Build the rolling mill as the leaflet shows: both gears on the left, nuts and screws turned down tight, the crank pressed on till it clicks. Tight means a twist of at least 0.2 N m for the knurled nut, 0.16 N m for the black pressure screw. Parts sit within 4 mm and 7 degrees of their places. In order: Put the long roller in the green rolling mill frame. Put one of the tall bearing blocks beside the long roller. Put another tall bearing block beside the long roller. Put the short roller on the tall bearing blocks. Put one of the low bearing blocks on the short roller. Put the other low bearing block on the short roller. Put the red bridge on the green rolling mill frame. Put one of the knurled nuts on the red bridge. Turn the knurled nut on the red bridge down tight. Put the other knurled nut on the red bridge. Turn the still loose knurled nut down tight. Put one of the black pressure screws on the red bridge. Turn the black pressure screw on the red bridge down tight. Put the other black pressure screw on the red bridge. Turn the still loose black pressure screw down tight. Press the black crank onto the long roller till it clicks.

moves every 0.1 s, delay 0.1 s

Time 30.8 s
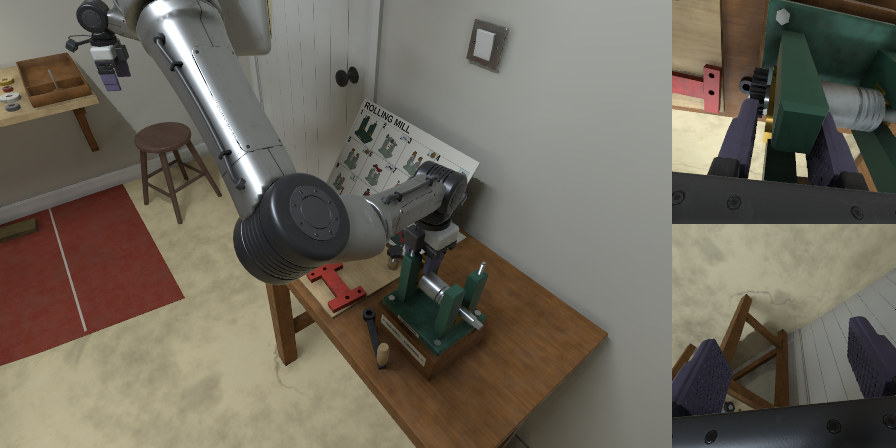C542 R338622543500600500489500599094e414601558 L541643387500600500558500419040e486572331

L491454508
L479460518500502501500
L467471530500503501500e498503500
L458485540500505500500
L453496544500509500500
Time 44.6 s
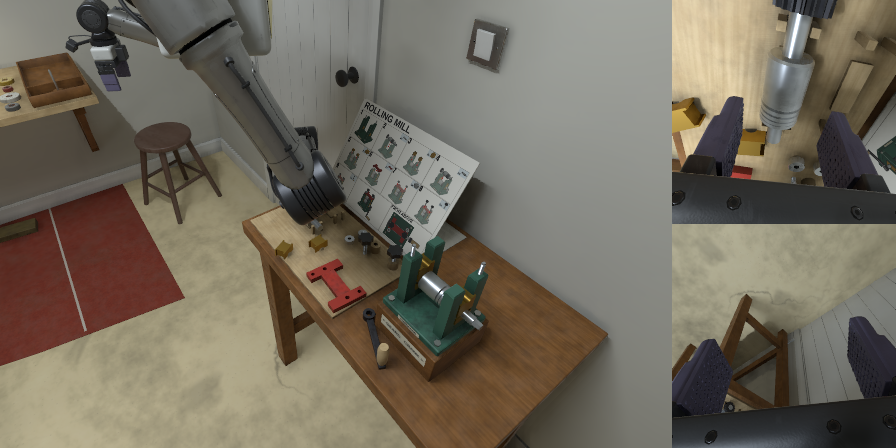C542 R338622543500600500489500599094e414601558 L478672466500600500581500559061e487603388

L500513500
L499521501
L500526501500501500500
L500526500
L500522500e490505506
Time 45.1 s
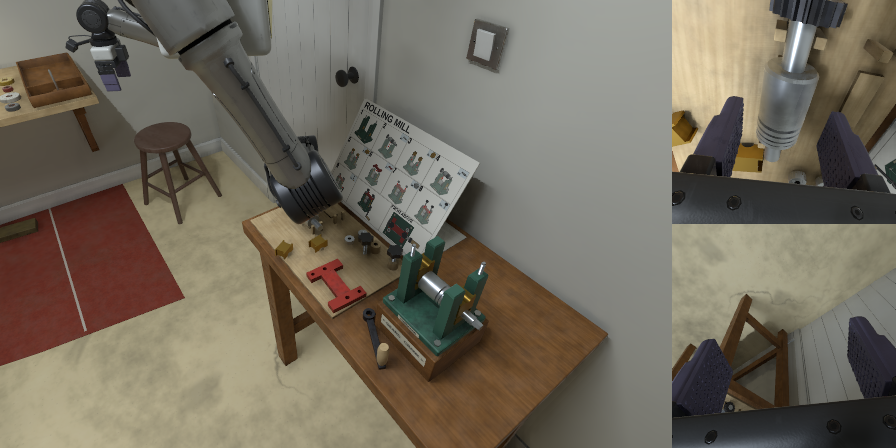C542 R338622543500600500489500599094e414601558 L478682466500600500581500558061e485604391

L500516500
L500510500
L500504500
hold
L499500500
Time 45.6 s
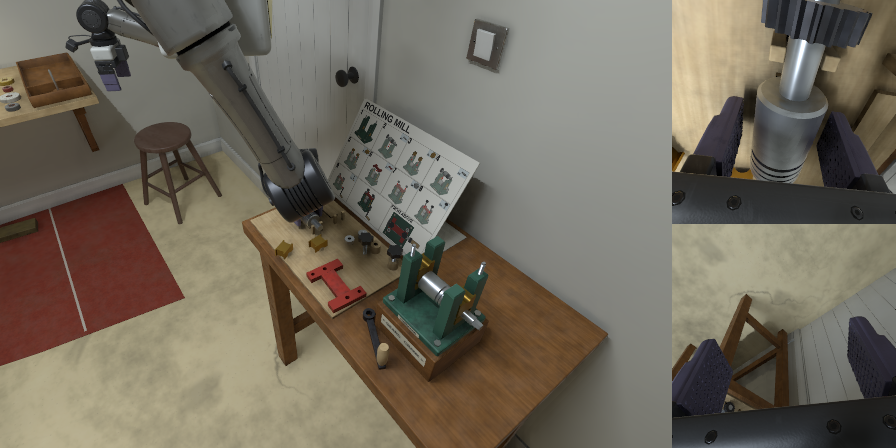C542 R338622543500600500489500599094e414601558 L478688466500600500581500558061e482605393

L500500500500500500460
L500500500500500500460
L500500500500500500460
hold
L500500500500500500460
L500500500500500500460
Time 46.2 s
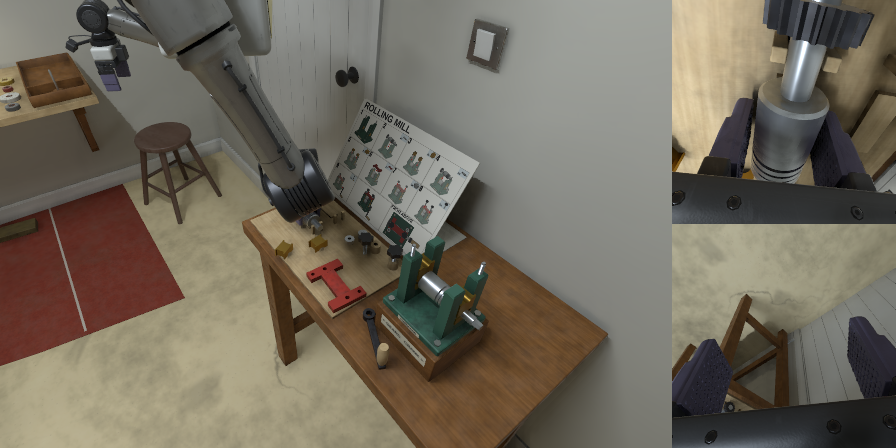C542 R338622543500600500489500599094e414601558 L478688466500600500581500558042e482605393

L500500500500500500490
L500500500500500500490
L500500500500500500490
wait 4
L500492500
L501481499
L505464494
L512452487
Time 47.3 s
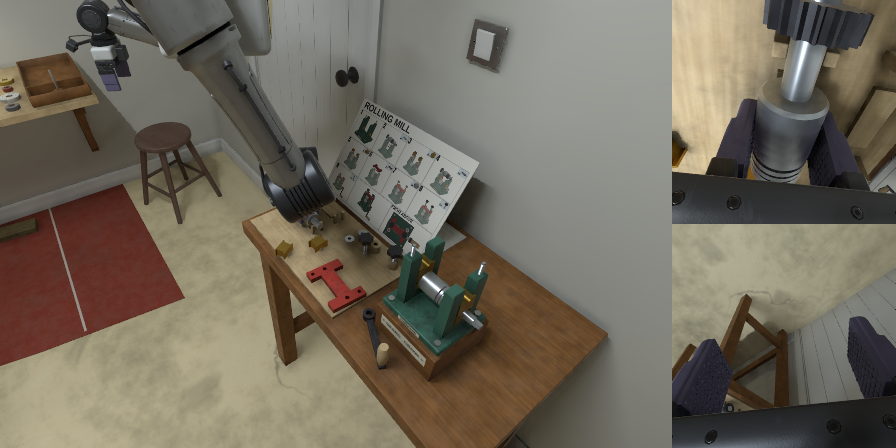C542 R338622543500600500489500599094e414601558 L478683466500600500581500558042e485604390

L522445476
L528448467e522479458
L532454461
L533459458
L536461458
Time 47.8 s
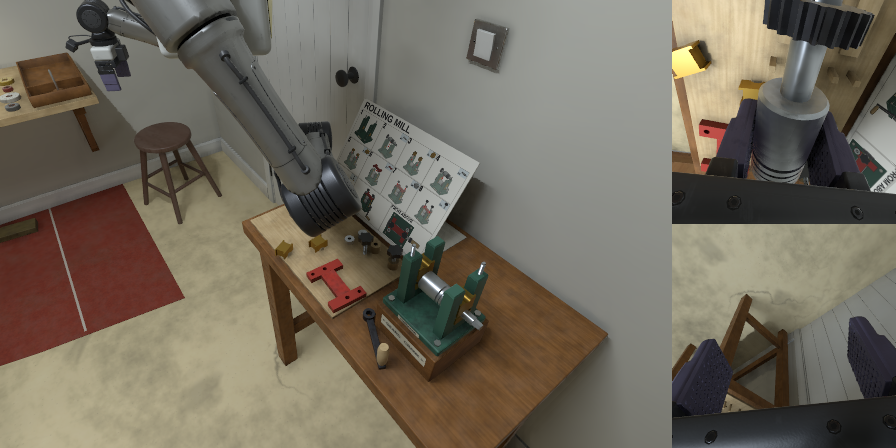C542 R338622543500600500489500599094e414601558 L490659450500600500581500558042e496593369

L537463456
L537465455
L537466454e505467456
L538467454e501466458
L538468454
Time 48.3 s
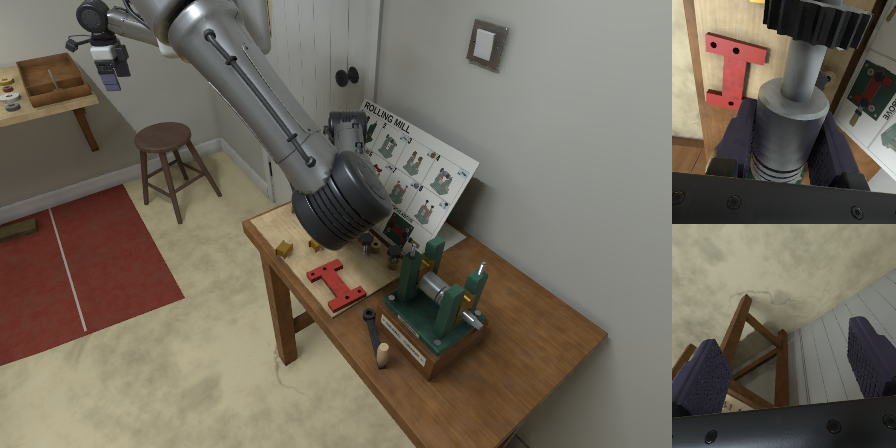C542 R338622543500600500489500599094e414601558 L508642427500600500581500558042e500576346

L539469454
L538471453
L539473453
L539474452
L540477451e486480477
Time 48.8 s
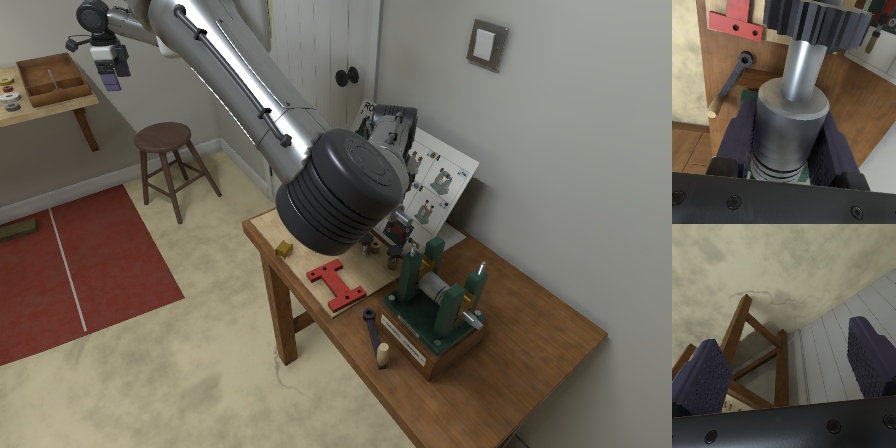C542 R338622543500600500489500599094e414601558 L527628403500600500581500558042e498557329

L540482450e484487481
L537493452
L535502456
L526513468
L515519481
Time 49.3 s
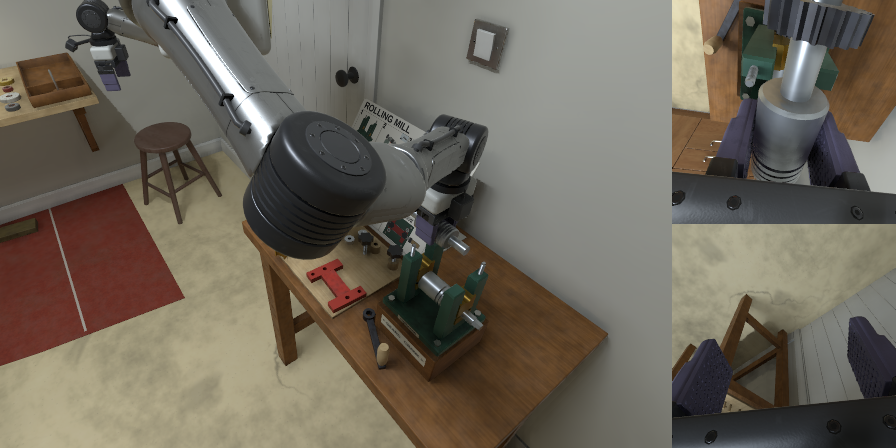C542 R338622543500600500489500599094e414601558 L546625379500600500581500558042e493553323

L505518493
L502511499
L501503501
L501499500
hold
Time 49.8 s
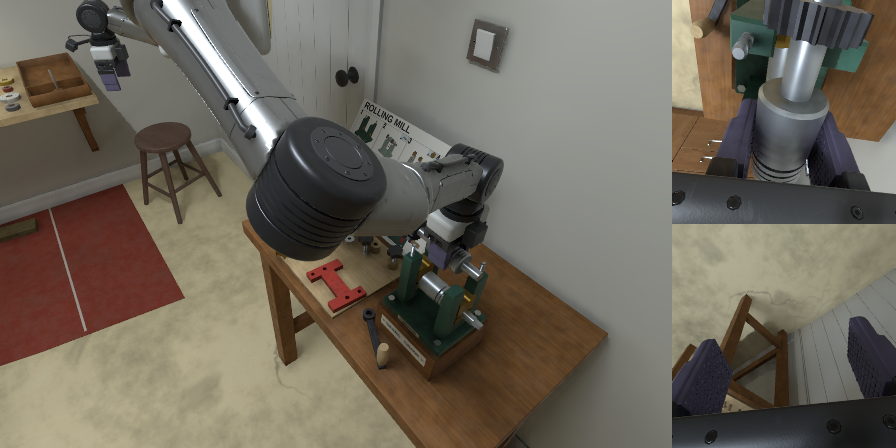C542 R338622543500600500489500599094e414601558 L549633376500600500581500558042e494555325

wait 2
L501501500
L501506500
L500510500
L500511500
L501515500
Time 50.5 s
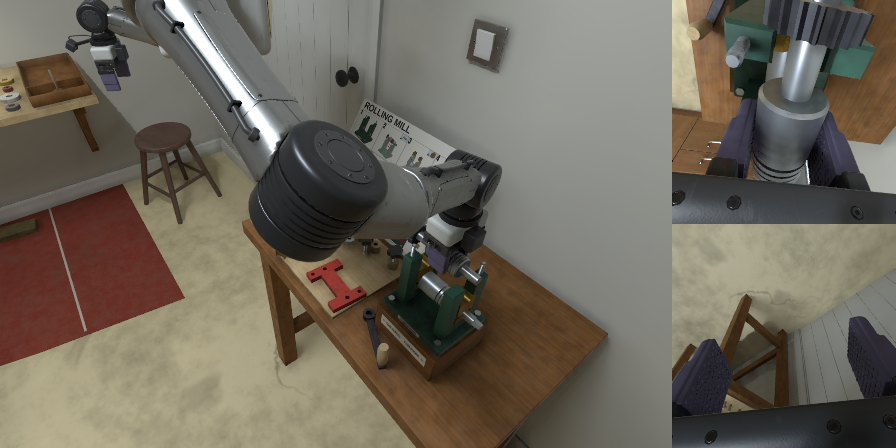C542 R338622544500600500489500599094e414601558 L549637376500600500581500558042e494557326

L501518500
L500518500
L500516500
L501511500
L501507499
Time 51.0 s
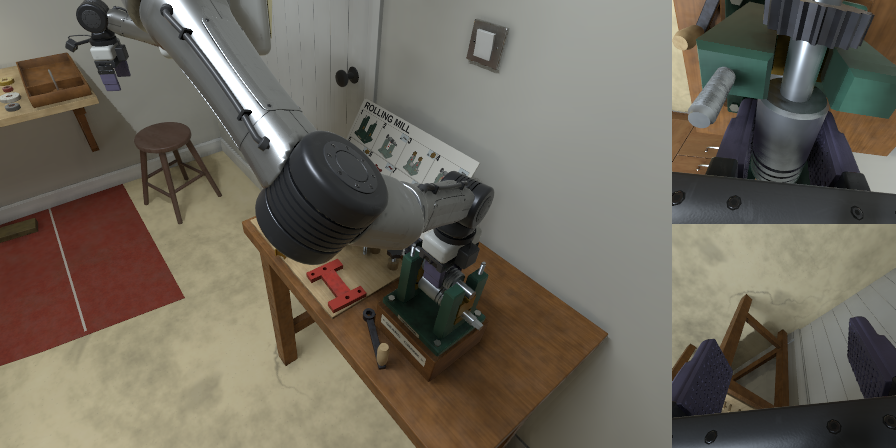C542 R338622543500600500489500599094e414601558 L549647376500600500581500558042e495562329

hold
hold
hold
L501497500
L501500500500500500514
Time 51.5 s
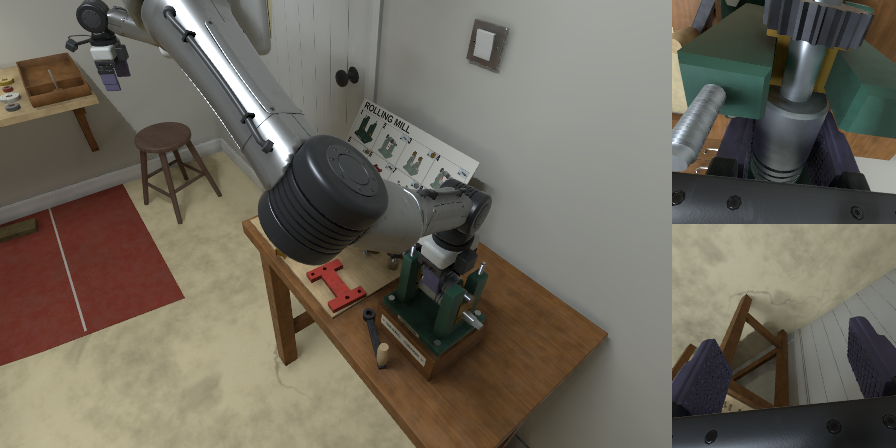C542 R338622543500600500489500599094e414601558 L549649376500600500581500558042e495562330

hold
hold
hold
hold
hold
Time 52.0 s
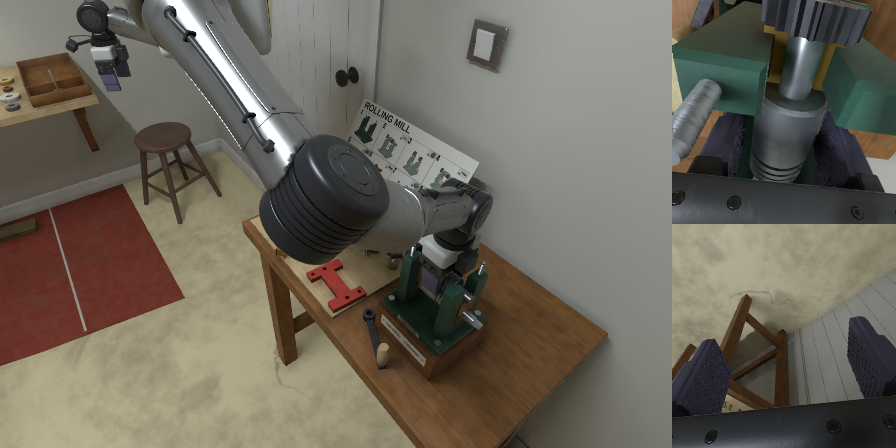C542 R338622543500600500489500599094e414601558 L549649376500600500581500558056e495562330

L499499500
L500491500
L500481500500500500488
L499465501500502500500e496486489
L497453503500505500500e494483486
L490450510500508500500
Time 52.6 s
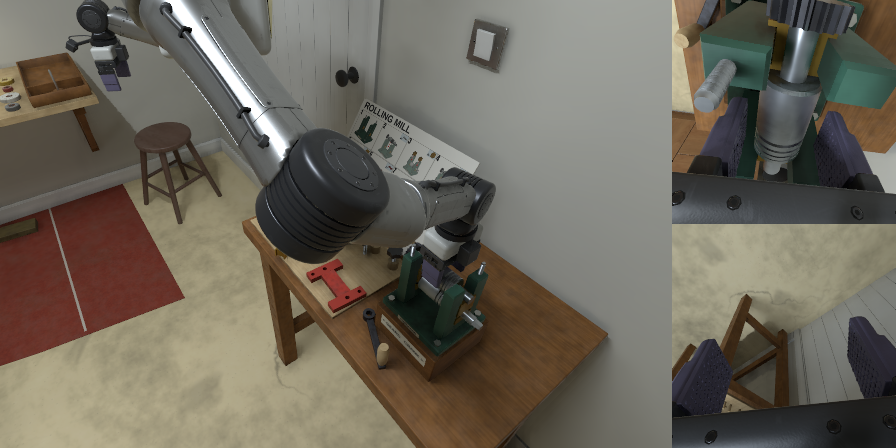C542 R338622543500600500489500599094e414601558 L549638376501600500582500557056e494557325

L484456517500509501500
L481471519500508501500
L482487518500508501500
L481499519500513500500
L478505524500520500500
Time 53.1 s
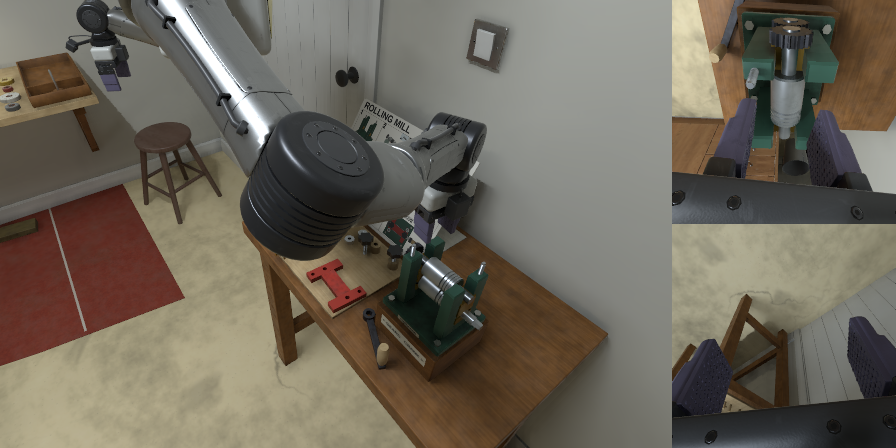C542 R338622543500600500489500599094e414601558 L541623384500600500590500543044e492553323

L470513532500527500500
L462522539501531501500
L459530543501531501500
L459535542500529500500e495541524
L461538541500526500500e491544527
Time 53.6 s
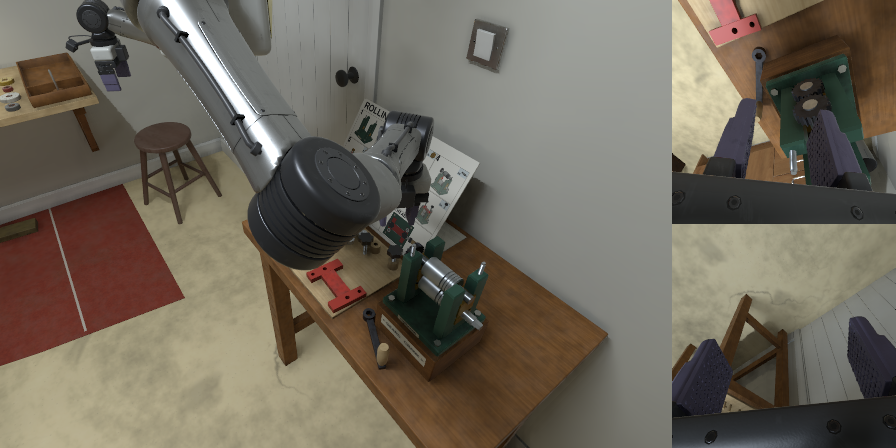C542 R338622543500600500489500599094e414601558 L524633403500600500600500495044e492568331

L461539540500525500500
L462540539500526500500
L462540539500527500500
L462541538500530500500
L464541538500531500500
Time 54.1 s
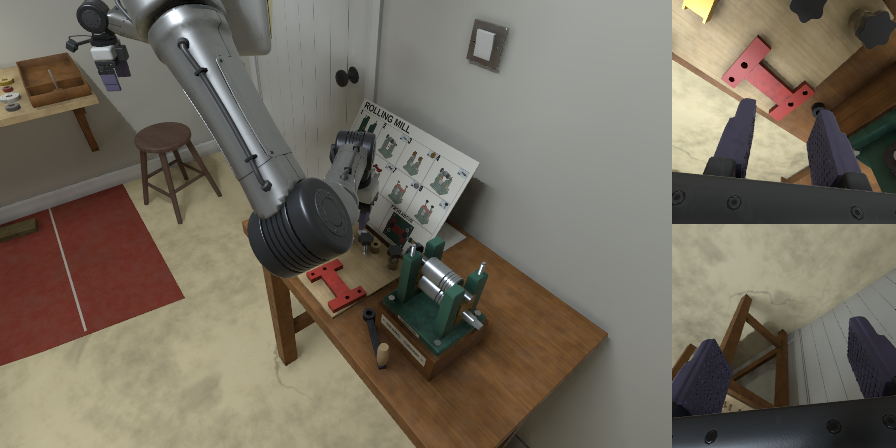C542 R338622543500600500489500599094e414601558 L504653423500600500587500450044e484590348

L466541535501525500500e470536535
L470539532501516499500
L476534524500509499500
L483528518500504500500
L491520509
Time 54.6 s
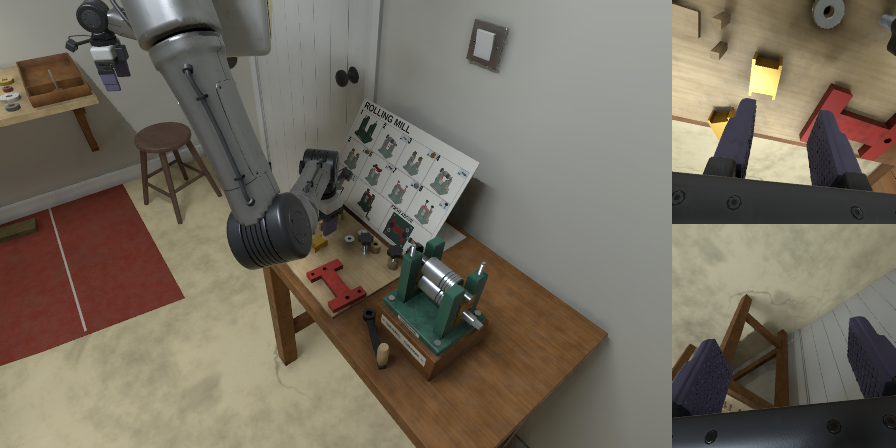C542 R338622543500600500489500599094e414601558 L489673439500600500565500424044e473603364

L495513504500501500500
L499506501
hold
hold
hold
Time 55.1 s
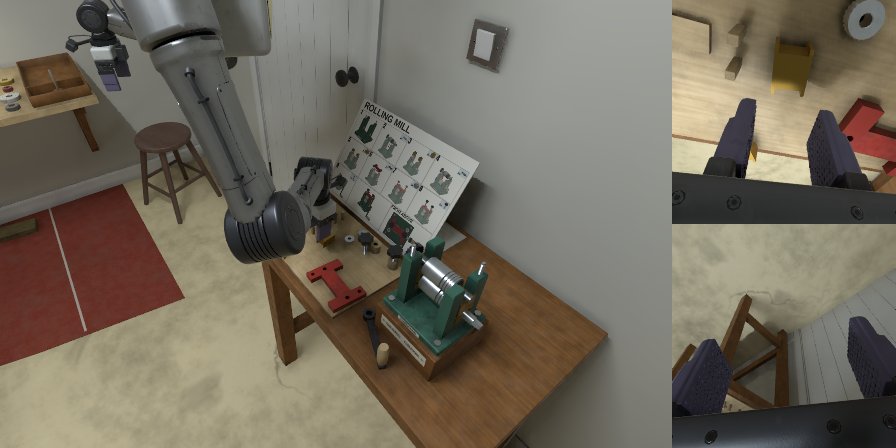C542 R338622543500600500489500599094e414601558 L487678441500600500564500424044e472605366

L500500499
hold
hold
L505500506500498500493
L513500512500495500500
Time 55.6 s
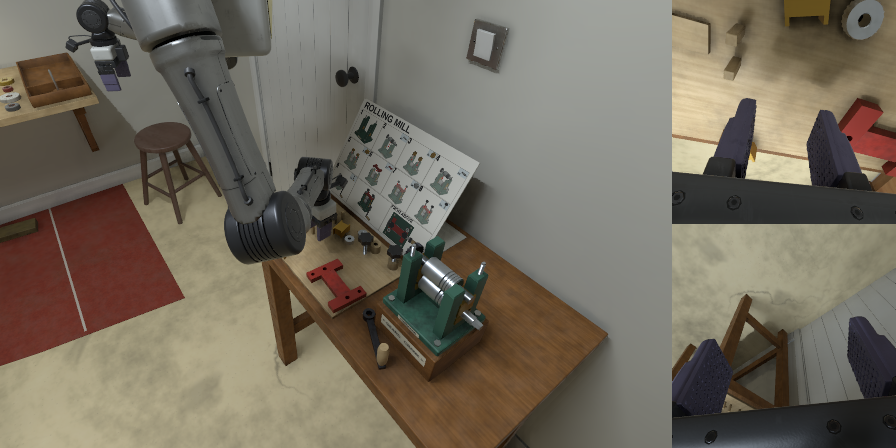C542 R338622543500600500489500599094e414601558 L487678441500600500565500424044e472605366

L526500523500490500500
L533500530500487500500
L533499530500487500500
L526499524500490500500
L517500515500493500500
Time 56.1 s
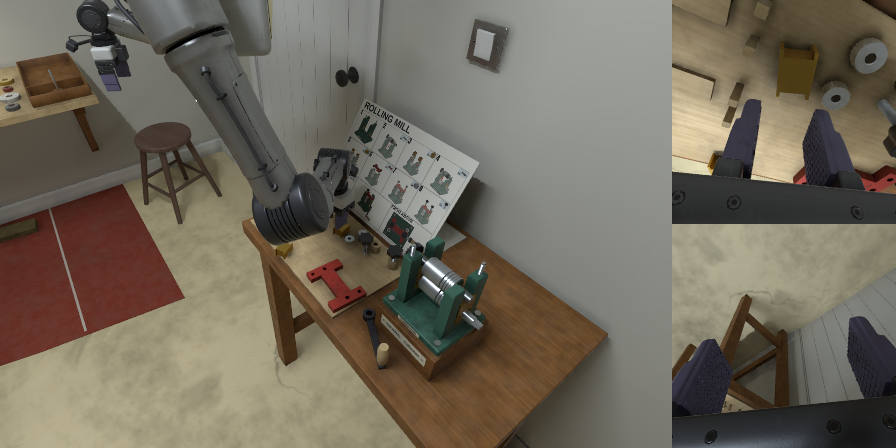C542 R338622544500600500489500599094e414601558 L501678454500600500578500437037e484604380

L510500509500496500500
hold
L501500501
hold
hold
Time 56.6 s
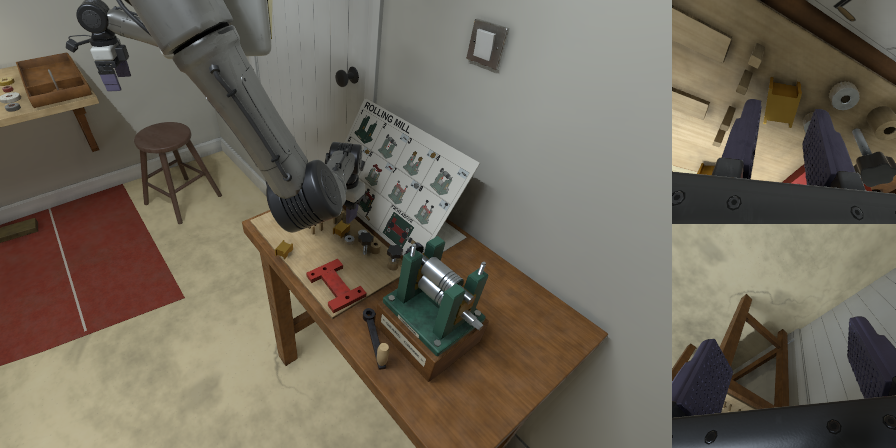C542 R338622543500600500489500599094e414601558 L504678457500600500581500441037e486603383

L499506500
L499512500500501500500
L499518500
L500519501
L500515500
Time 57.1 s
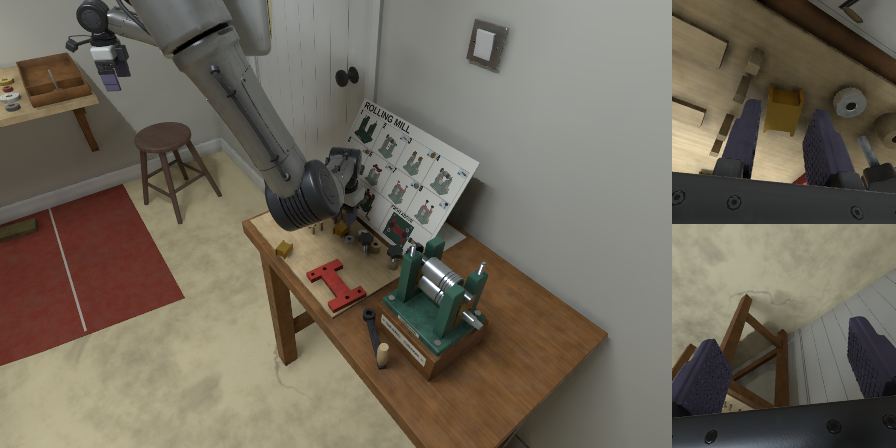C542 R338622543500600500489500599094e414601558 L504684457500600500580500440037e484604386

L500509500
L500504500
hold
hold
L500500500500500500463
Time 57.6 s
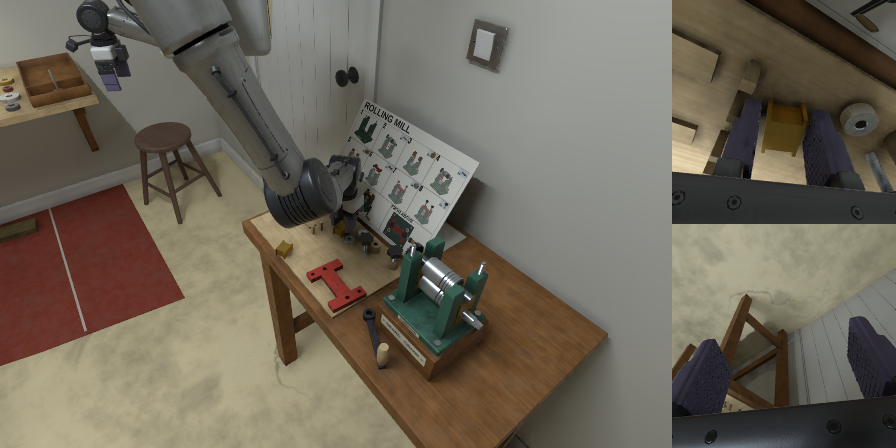C542 R338622543500600500489500599094e414601558 L504687457500600500580500440037e484604387

hold
hold
hold
hold
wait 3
L501492499e498500495
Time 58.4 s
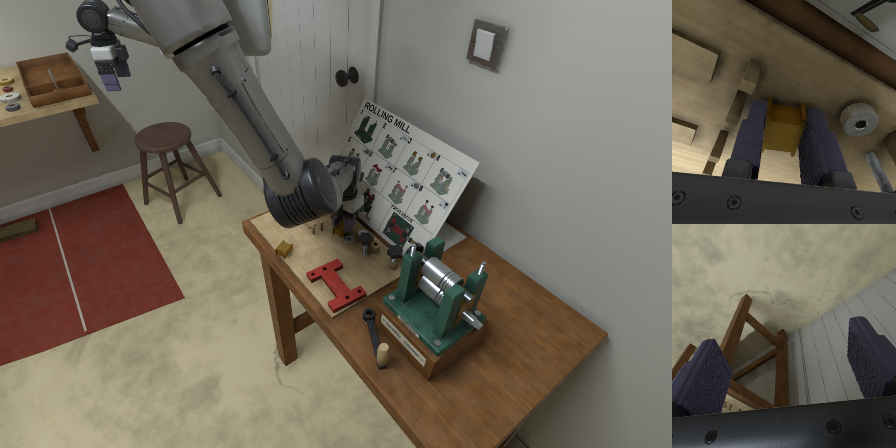C542 R338622543500600500489500599094e414601558 L504687457500600500580500440029e484604387

L502482497
L507470488500501500500
L514460477
L520456466500503500500
L522457460500505500500
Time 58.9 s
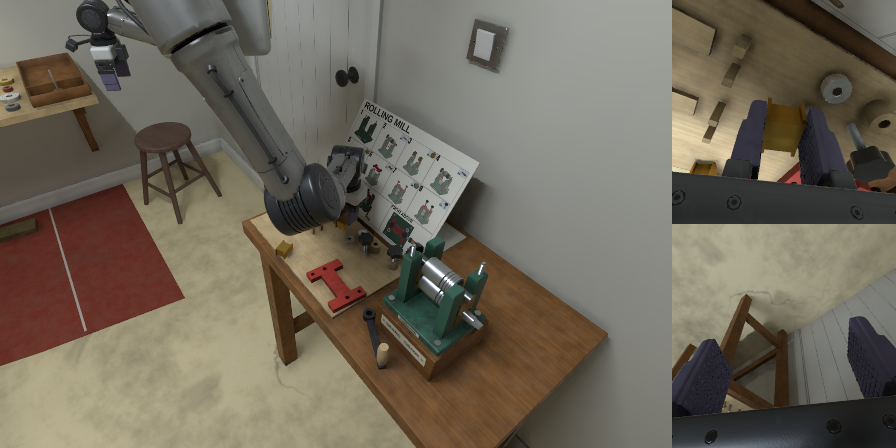C542 R338622543500600500489500599094e414601558 L508673451500600500579500439029e487600374

L524459457500507500500
L525461456500507501500
L527463455500507501500e504478460
L527464454500506500500
L526465454499506500500
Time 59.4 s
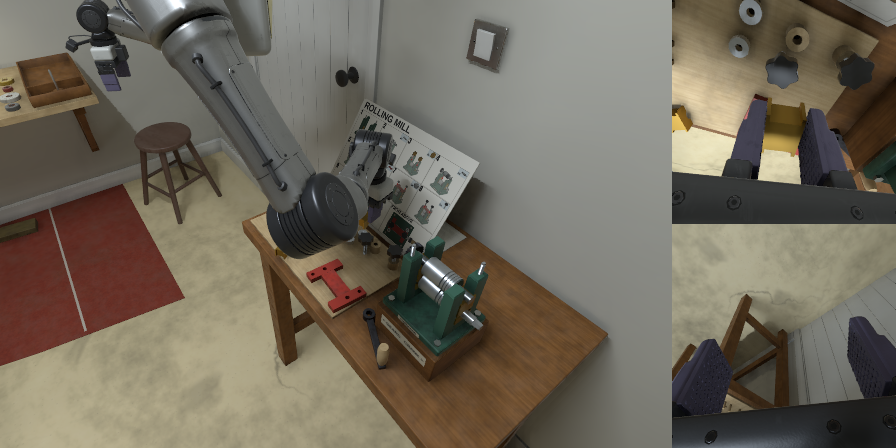C542 R338622543500600500489500599094e414601558 L521653428500600501572501430029e490589352

L527466453499506500500
L528467453500507500500
L527468452500507500500
L527470453500507500500e496473472
L526473455500507500500e495476476
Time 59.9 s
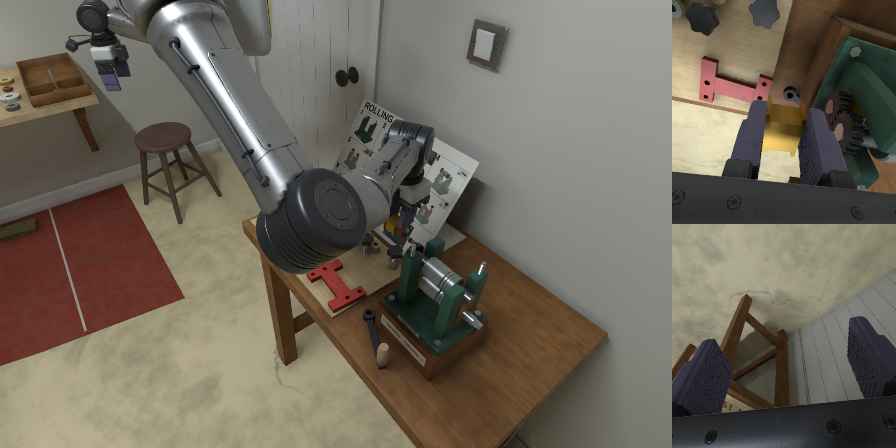C542 R338622543500600500489500599094e414601558 L534636404500600500563500422029e490573334

L522481462500505500500
L517490471
L511499482
L505504491
hold
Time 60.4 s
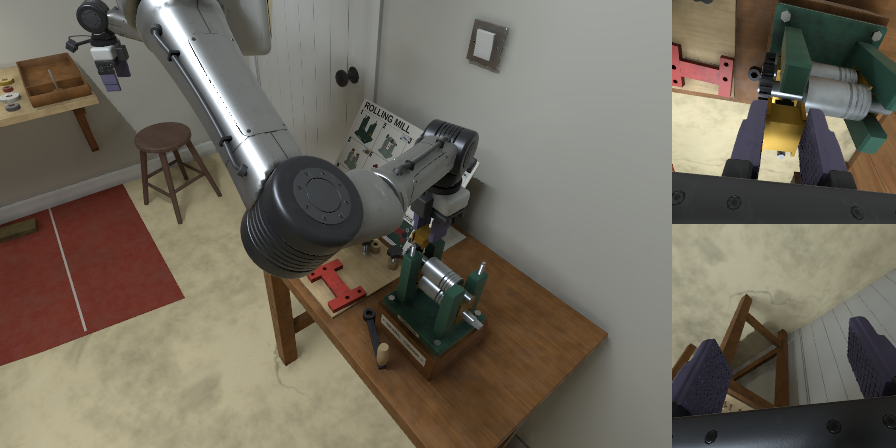C542 R338622543500600500489500599094e414601558 L543629388500600501559500419029e489567329

hold
hold
L501504501499501501500
L501509501
L501513501
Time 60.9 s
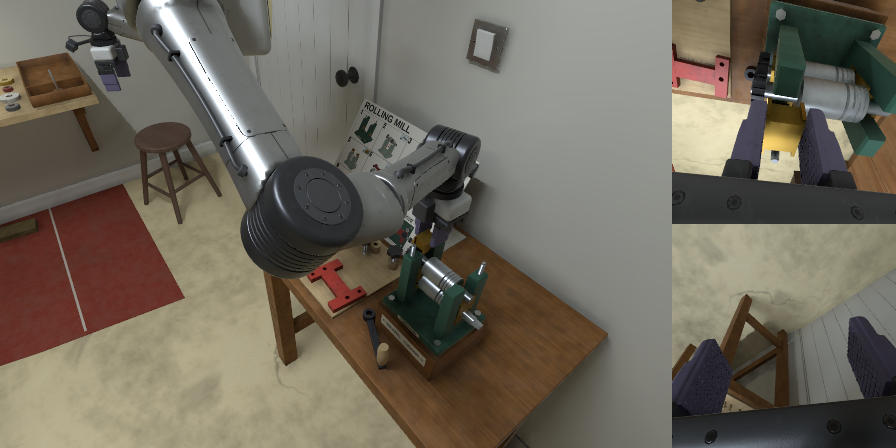C542 R338622543500600500489500599094e414601558 L544632388500600500558500418029e489568330

L500514499
L500515500
L500515500
L500512500
L500509500
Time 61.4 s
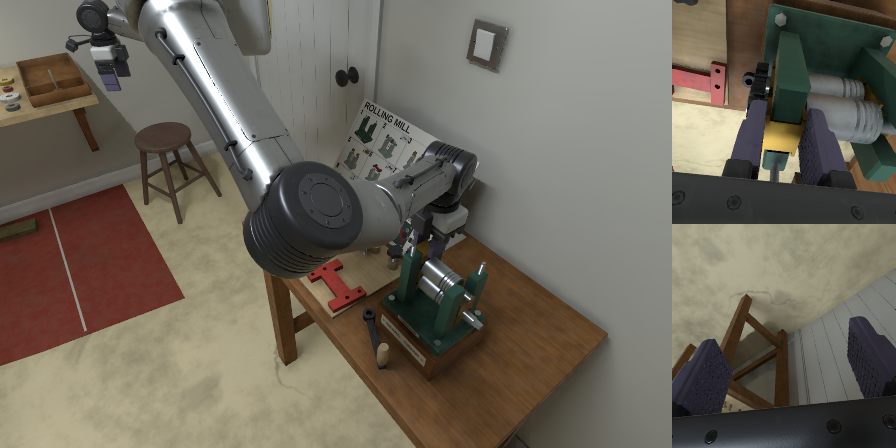C542 R338622543500600500489500599094e414601558 L544639388499600500558500418029e489571332

hold
hold
L500501500500500500511
hold
hold
hold
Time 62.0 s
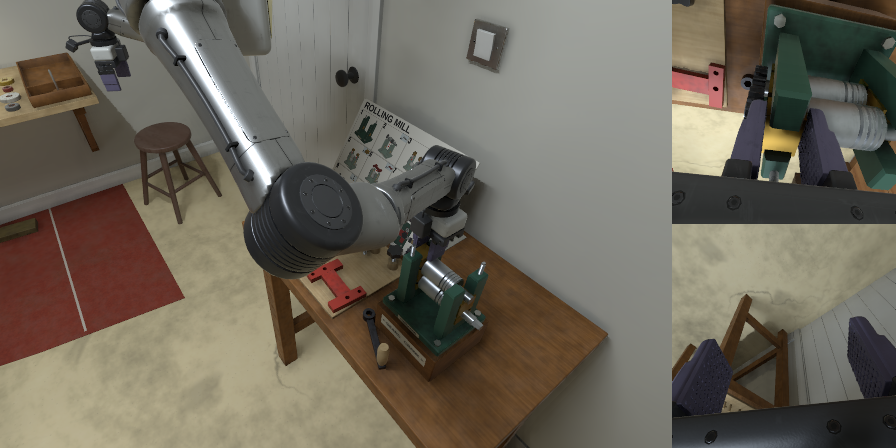C542 R338622543500600500489500599094e414601558 L544640388499600499558500418037e489571332

L499500501
L499493501
L499484501
L500472500e500491493
L497466501500500500504e499490492
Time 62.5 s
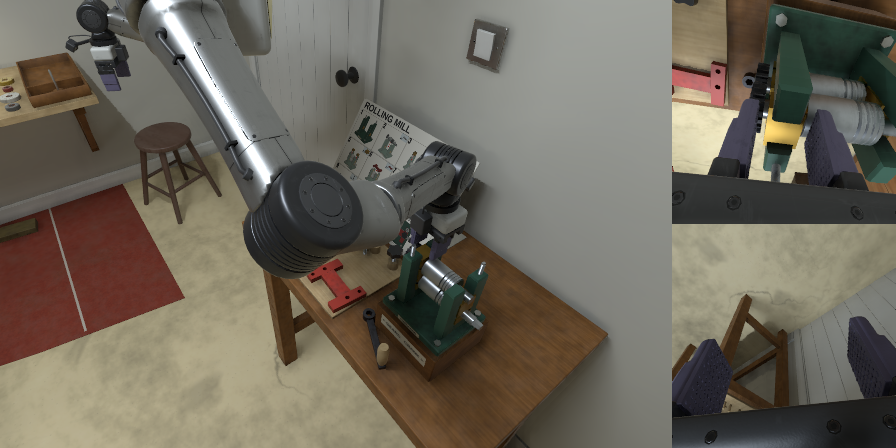C542 R338622543500600500489500599094e414601558 L543636388499600499558500418040e489569330

L485472509500499500500
L472484517500498500500
L457500526500494500500
L449510531500491500500
L445517533500489501500
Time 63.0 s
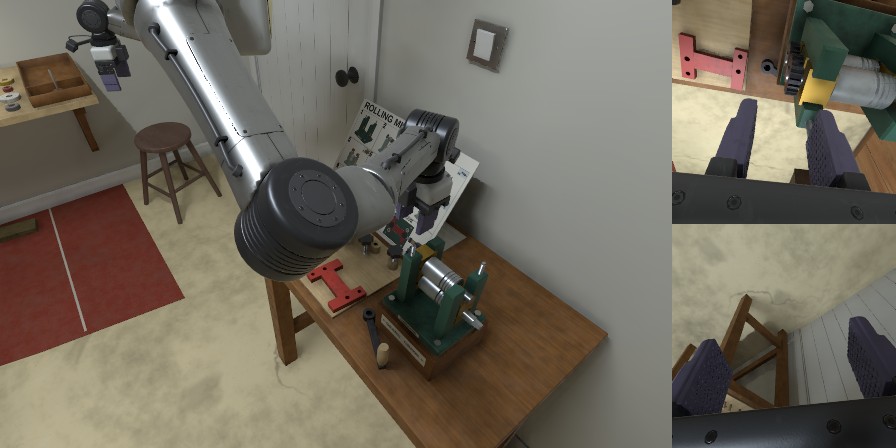C542 R338622543500600500489500599094e414601558 L530628396500600499563499422044e486569328

L446519532501489501500e489522510
L447522531501490500500e487526513
L447523531500492500500
L448525531500492500500
L449526531500491500500
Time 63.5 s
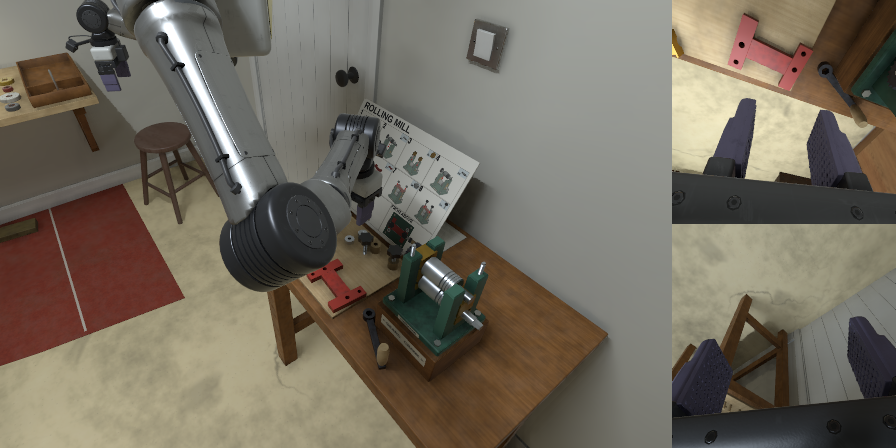C542 R338622543500600500489500599094e414601558 L503638413500600500575500434044e481582336

L449529530500491500500
L450531529500490500500
L453535528501490500500e480527525
L456539526501491500500e478526526
L461544523500494500500
